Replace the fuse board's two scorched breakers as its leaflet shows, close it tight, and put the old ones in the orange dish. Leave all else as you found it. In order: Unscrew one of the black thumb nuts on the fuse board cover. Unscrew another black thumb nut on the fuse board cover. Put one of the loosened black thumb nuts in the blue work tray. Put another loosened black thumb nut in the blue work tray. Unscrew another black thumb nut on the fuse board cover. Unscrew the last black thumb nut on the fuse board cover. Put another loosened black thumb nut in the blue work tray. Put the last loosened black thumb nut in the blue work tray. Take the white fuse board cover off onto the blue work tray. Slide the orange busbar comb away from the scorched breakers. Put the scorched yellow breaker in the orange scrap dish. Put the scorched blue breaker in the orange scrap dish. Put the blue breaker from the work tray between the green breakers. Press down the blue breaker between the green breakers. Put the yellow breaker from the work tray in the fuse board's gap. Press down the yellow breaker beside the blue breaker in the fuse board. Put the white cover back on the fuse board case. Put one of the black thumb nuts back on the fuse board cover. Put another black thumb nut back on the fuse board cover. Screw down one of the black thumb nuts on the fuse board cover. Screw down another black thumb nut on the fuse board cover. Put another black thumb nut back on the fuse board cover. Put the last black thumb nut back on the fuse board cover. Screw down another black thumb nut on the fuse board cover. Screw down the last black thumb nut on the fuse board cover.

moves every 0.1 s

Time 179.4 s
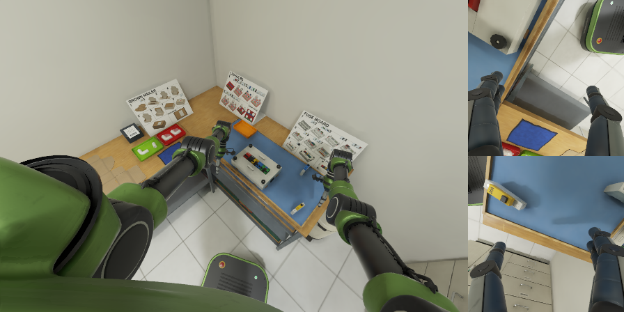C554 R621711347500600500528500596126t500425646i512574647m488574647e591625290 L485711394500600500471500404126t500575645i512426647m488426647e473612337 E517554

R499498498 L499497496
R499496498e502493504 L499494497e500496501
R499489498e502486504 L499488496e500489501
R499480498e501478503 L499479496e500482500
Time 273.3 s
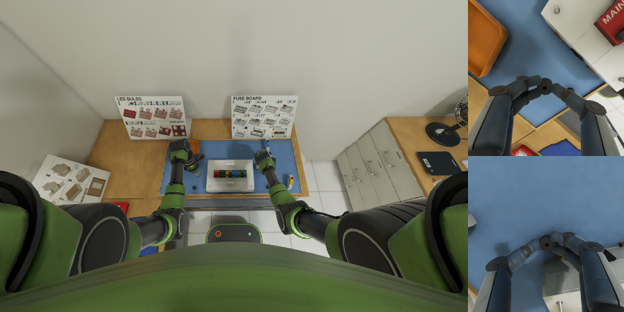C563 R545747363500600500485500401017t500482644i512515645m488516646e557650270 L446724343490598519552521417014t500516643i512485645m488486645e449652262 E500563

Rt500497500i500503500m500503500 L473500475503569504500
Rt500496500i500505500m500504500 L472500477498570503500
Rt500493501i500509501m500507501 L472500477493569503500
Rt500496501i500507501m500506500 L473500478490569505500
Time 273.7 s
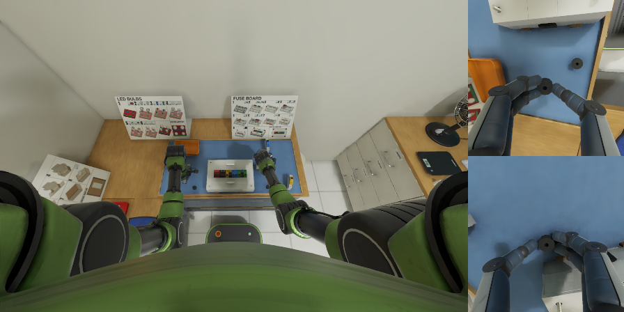C563 R545747363500600500485500401026t500477645i512520645m488521646e557650271 L438724336504597523482524405014t500516643i512485645m488486645e450652255 E500563

Rt500497501m500504500 L473500478489568507500
L473500478490568508500
L473501477492568509500
L474506477494567510500
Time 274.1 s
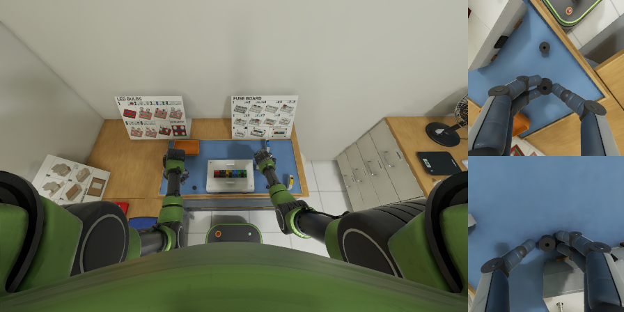C563 R545747363500600500485500401033t500474646i512524646m488525646e557650270 L430725329510599508422513439014t500516643i512485645m488486645e450653251 E500563

L475515478496564509500
L481528483498549508500
L487539489499532507500
L494544495500517506500
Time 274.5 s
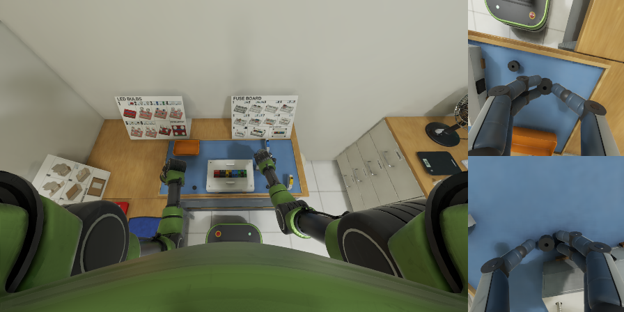C563 R545747363500600500485500401033t500474646i512524646m488525646e557650271 L424732324504600500400504491014t500516643i512485645m488486645e451653243 E500563

L498544498501508505500i500517492
L500536499
L500527499501501502500t500485494i500513495m500511496
L500516498t500495499i500505499m500504499
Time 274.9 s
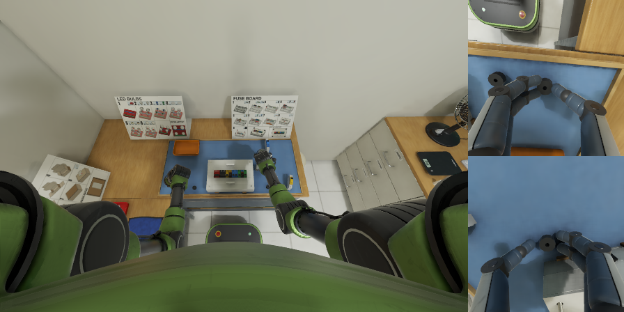C563 R545747363500600500485500401033t500474646i512524646m488525646e557650271 L423744323500600500400500498014t500517644i512485645m488486645e451653245 E500563

L500508498t500501500i500499500m500499500
Lt500502500i500498500m500498500
Lt500503500i500497500m500497500
Lt500503500i500496500m500496500
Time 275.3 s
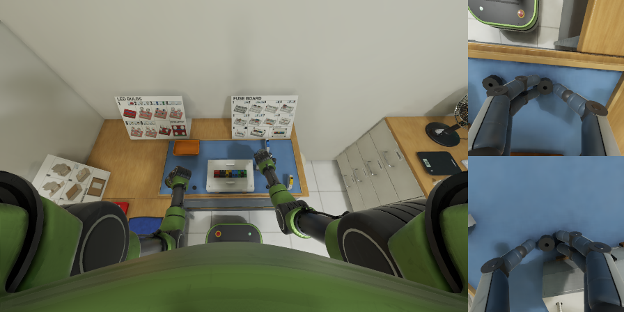C563 R545747363500600500485500401033t500474646i512524646m488525646e557650271 L423746323500600500400500498020t500520644i512482646m488483646e451653246 E500563

Lt500506500i500493500m500492500
Lt500505501
hold
Lm500498501
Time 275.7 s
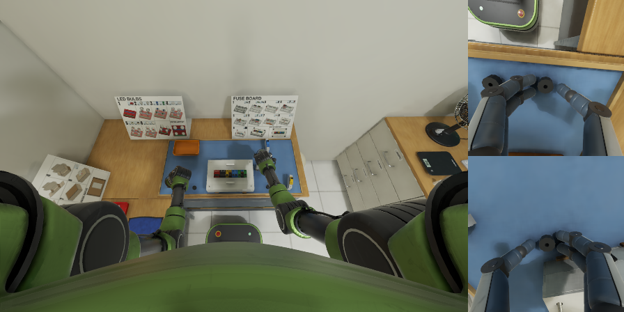C563 R545747363500600500485500401033t500474646i512524646m488525646e557650271 L423746323500600500400500498033t500526645i512475646m488476646e451653246 E500563

hold
hold
R500486499 L500486499
R500471499t500496500i500505500m500504500 L500471500t500505501i500495501m500495500
R500454499t500487500i500513500m500513500 L501454500t500513501i500487501m500487500
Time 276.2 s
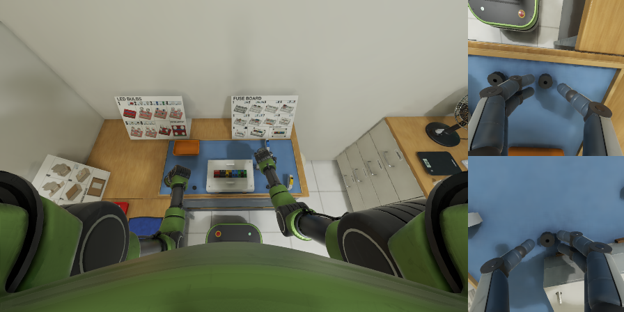C563 R545742363500600500485500401038t500472646i512527646m488527646e557650269 L423742323500600500400500498038t500528646i512473647m488473647e451653244 E500563

R501444498t500480500i500521500m500520500 L503445499500502500500t500521500i500479500m500479500
R501437498500501500500t500475500i500525500m500525500 L514444502500508500500t500525500i500475500m500475500
R503436496500503500500t500474500i500527500m500527500 L526451504499515500500t500527499i500473499m500473499
R509441488500513500500t500473500i500527500m500527500 L540466509499523500500t500527499i500473499m500473499
